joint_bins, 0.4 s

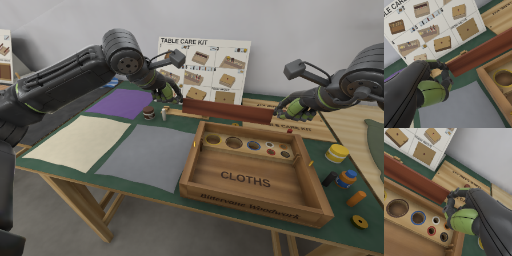R joints 99 47 -76 110 -107 84 -113, 507 -146 135, 0 17 -99, 100 -2 0, 0, tips 32 78 94, 29 110 121, 5 40 64, -10 38 59, -22 38 54. L joints 96 51 -71 109 74 -84 60, 511 178 139, 0 -17 -99, -100 0 0, 0, tips 33 -78 95, 29 -109 121, 6 -40 64, -10 -38 59, -22 -38 54. Torso joints 233. Base. Camera 106 20 414, 76 18 -63, 22 -97 0

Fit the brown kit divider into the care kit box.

127 164 136 157 140 129 121 0 128 128 128 128 128 128 128 128 128 128 128 128 128 128 128 132 114 129 155 125 112 166 0 128 128 128 128 128 128 128 128 128 128 128 128 128 128 128 128 128 128 128
